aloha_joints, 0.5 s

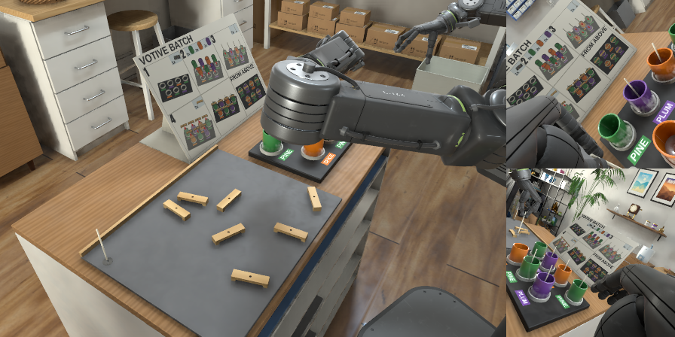R joints 82 71 -84 93 138 -52 -46, 520 -256 187, -3 44 -90, 59 73 34, 81, tips 13 -10 103, 18 89 104, 3 90 105, -11 90 102, -24 88 86. L joints 116 62 -116 129 61 -71 79, 478 223 175, 0 1 -100, -99 -11 0, 0, tips 12 -29 104, 14 -41 105, 6 -36 61, -8 -33 54, -18 -33 49. Torso joints 634. Base. Camera -129 807 662, 63 -46 -62, -59 -81 1
[2.022, 1.090, -2.017, 2.258, 1.059, -1.237, 1.380, 0.00, 0.012, -0.029, 0.104, 0.014, -0.041, 0.105, 0.006, -0.036, 0.061, -0.008, -0.033, 0.054, -0.018, -0.033, 0.049, 1.433, 1.247, -1.471, 1.628, 2.416, -0.907, -0.799, 1.00, 0.013, -0.010, 0.103, 0.018, 0.089, 0.104, 0.003, 0.090, 0.105, -0.011, 0.090, 0.102, -0.024, 0.088, 0.086, 0.634, 0.000, 0.000, 0.000]

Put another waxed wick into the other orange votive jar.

[2.017, 0.822, -2.014, 2.181, 1.085, -1.249, 1.572, 0.00, 0.013, -0.032, 0.104, 0.014, -0.042, 0.105, 0.006, -0.036, 0.062, -0.008, -0.034, 0.054, -0.018, -0.033, 0.049, 1.434, 1.248, -1.470, 1.630, 2.417, -0.907, -0.798, 1.00, 0.013, -0.010, 0.103, 0.018, 0.089, 0.104, 0.003, 0.090, 0.105, -0.011, 0.090, 0.102, -0.024, 0.088, 0.086, 0.633, 0.000, 0.000, 0.000]
